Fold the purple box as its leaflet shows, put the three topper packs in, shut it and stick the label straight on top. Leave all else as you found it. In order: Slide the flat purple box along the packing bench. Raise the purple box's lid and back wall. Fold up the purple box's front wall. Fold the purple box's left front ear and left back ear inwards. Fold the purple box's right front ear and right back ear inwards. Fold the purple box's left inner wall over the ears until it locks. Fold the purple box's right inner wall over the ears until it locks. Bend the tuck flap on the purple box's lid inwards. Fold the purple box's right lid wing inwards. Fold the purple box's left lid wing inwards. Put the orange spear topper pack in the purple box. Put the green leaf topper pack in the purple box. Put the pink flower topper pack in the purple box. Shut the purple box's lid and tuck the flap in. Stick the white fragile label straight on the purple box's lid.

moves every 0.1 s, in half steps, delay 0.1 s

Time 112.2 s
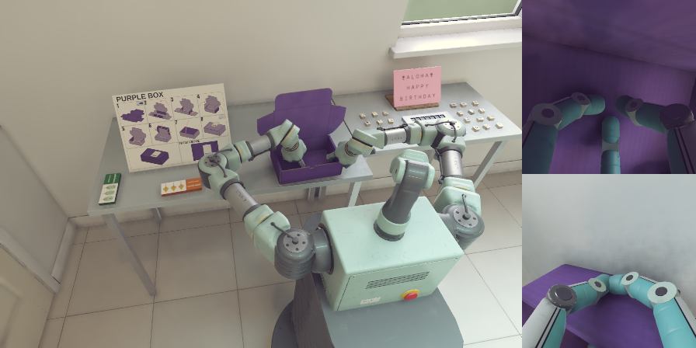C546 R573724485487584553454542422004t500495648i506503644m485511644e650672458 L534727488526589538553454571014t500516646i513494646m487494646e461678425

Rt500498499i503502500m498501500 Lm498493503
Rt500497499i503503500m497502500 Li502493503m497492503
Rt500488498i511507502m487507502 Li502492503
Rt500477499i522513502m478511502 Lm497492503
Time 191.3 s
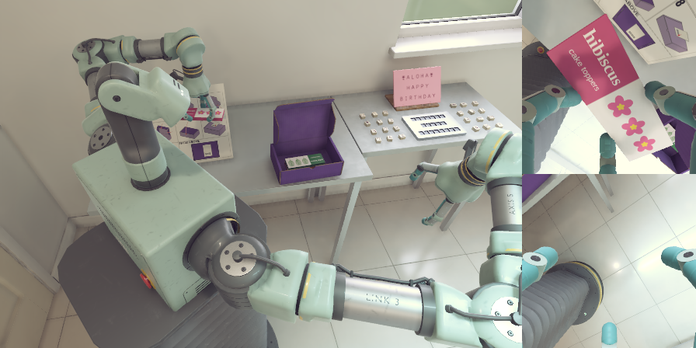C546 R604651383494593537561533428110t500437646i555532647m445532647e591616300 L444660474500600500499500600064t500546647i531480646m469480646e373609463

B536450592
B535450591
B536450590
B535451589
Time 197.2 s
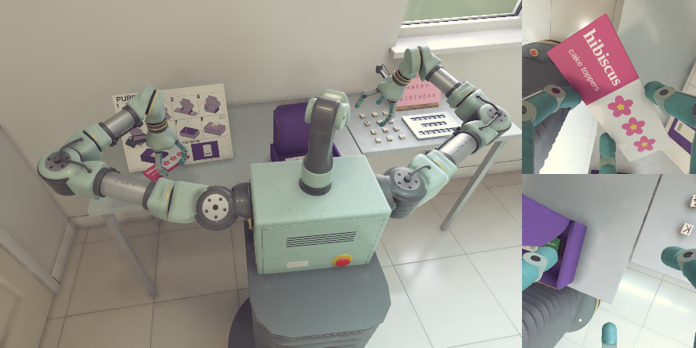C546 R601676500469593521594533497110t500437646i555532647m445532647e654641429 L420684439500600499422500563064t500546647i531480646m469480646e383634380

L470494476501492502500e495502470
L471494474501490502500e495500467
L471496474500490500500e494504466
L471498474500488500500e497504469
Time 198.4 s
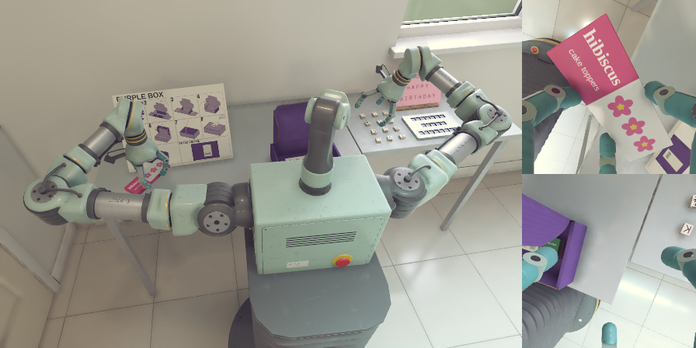C546 R601676500469593521594533497110t500437646i555532647m445532647e653640429 L408686427500600499413500549064t500546647i531480646m469480646e381641364

L500518481500496500500e501528490
L505522485e498528494
L510522489e499518498
L512520492
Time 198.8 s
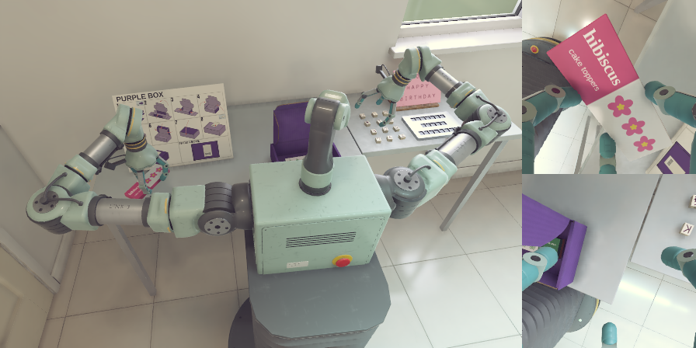C546 R601676500469593521594533497110t500437646i555532647m445532647e653641429 L409690425500600499412500547064t500546647i531480646m469480646e381647362

L510514493
L508508495e498494501
L511508498500502500500
L518512502500506500500
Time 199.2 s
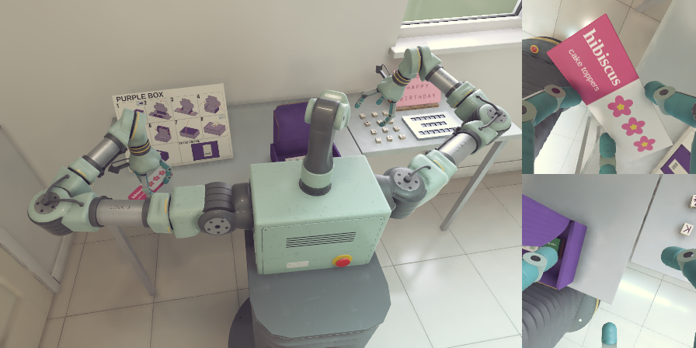C546 R601676500469593521594533497110t500437646i555532647m445532647e653641429 L411693425500600499412500547064t500546647i531480646m469480646e381647363

L525516505500508500500
L528514510500510500500
L529510512500510500500
L529506515502510499500
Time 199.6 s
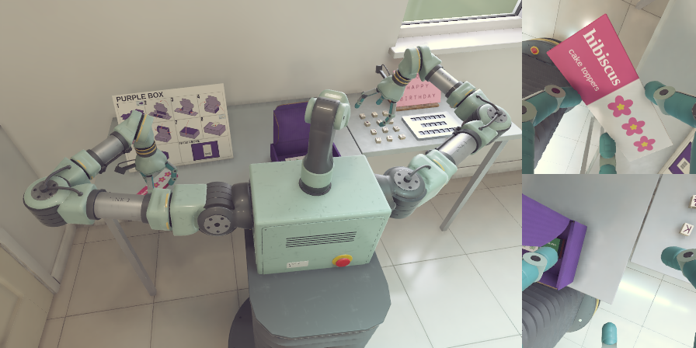C546 R601676500469593521595533497110t500437646i555532647m445532647e653641429 L415695427500600499414500552064t500546647i531480646m469480646e381637365

L529504515502510499500
L529502515502510499500
L527500516500512500500
L526498514500512500500
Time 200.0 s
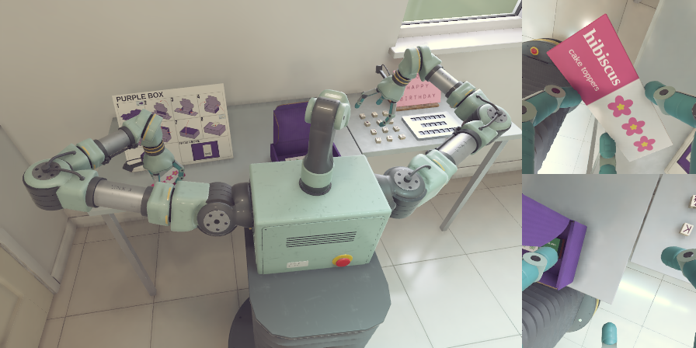C546 R601676500469593521595533497110t500437646i555532647m445532647e653641429 L420696429500600499418500557064t500546647i531480646m469480646e383629370

L523496514500512500500
L520496513502510499500
L519494511502510499500
L516494511502508499500
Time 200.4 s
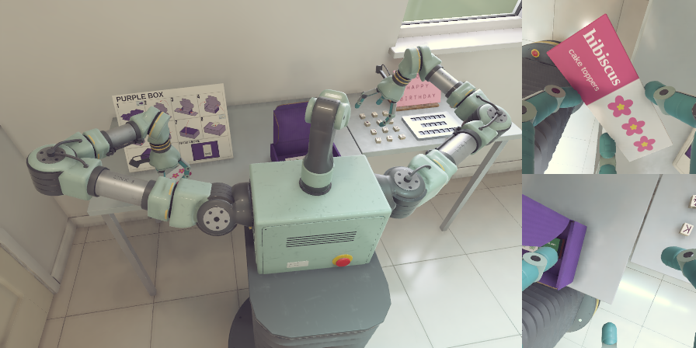C546 R601676500469593521594533497110t500437646i555532647m445532647e654641429 L423696432500600499422500562064t500546647i531480646m469480646e384625375

L515492509500508500500
L513492508500506500500
L509492506500506500500
L508494505
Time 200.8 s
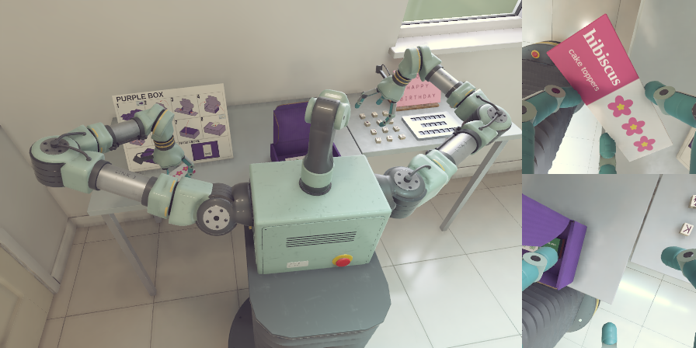C546 R601676500469593521594533497110t500437646i555532647m445532647e654641429 L426695434500600499424500565064t500546647i531480646m469480646e386622378

L504494502
L503496501502502499500
hold
hold
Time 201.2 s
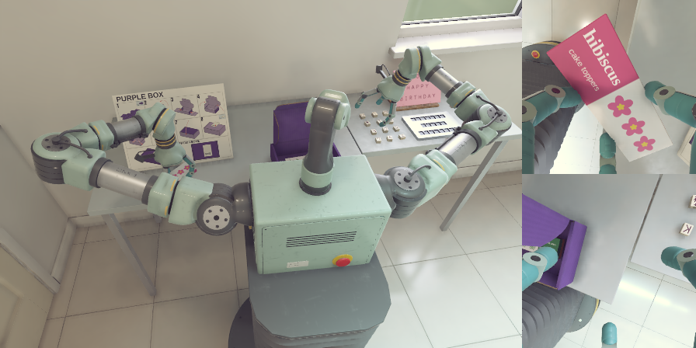C546 R601676500469593521594533497110t500437646i555532647m445532647e654641429 L426695435500600500425500566064t500546647i531480646m469480646e386621379

hold
L471506466501488502500
L444514439501478502500
L429520420500472500500e464650397
L435520425500476500500
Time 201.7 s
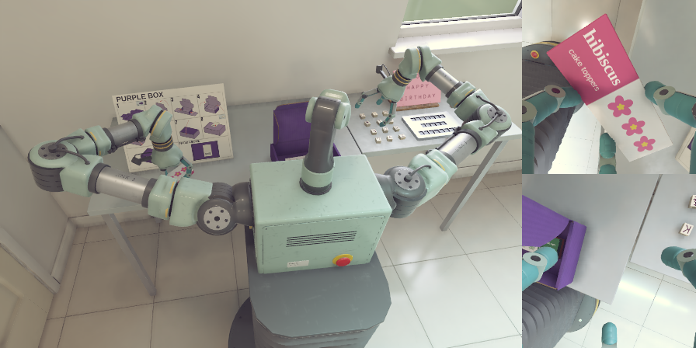C546 R601676500469593521594533497110t500437646i555532647m445532647e654640429 L421696429500600500421500561064t500546647i531480646m469480646e382633367

L445520433498478501500e495700441
L451522436498480501500e510666441
L453522431498482501500e519610433
L477514453498500501500e509532451
